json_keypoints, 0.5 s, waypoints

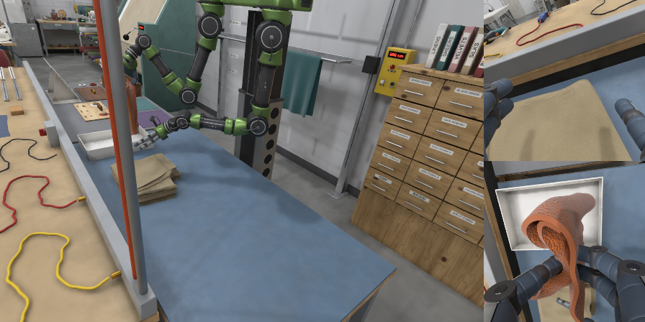R 461 -408 337, 14 0 -99, -99 2 -14, 7, tips 0 -10 145, 12 14 145, -12 15 145. L 547 -70 153, 93 0 -37, -16 -91 -39, 109, tips 0 64 145, 12 -62 147, -12 -62 147. Base. Camera 955 1107 737, -59 -66 -47, -77 63 8
{"right": {"points": [444.2, -407.4, 455.9, 474.8, -407.9, 339.1, 447.9, -407.5, 335.2], "thumb": [0.0, -9.8, 145.0], "index": [11.5, 14.3, 145.2], "middle": [-11.5, 14.6, 145.2]}, "left": {"points": [435.9, -70.1, 198.4, 537.0, -128.7, 128.3, 557.3, -11.5, 178.6], "thumb": [0.0, 63.9, 145.2], "index": [11.5, -62.2, 146.9], "middle": [-11.5, -62.4, 146.7]}, "base": [0.0, 0.0, 0.000]}

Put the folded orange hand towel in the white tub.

{"right": {"points": [447.8, -412.9, 453.3, 474.5, -412.6, 335.8, 454.6, -412.3, 333.1], "thumb": [0.0, 14.4, 131.0], "index": [11.5, -2.1, 138.7], "middle": [-11.5, -1.8, 138.4]}, "left": {"points": [438.5, -74.5, 195.4, 540.4, -132.9, 126.2, 560.2, -15.7, 177.4], "index": [11.5, -62.6, 146.8], "middle": [-11.5, -62.7, 146.6]}, "base": [-0.1, 0.0, 0.000]}
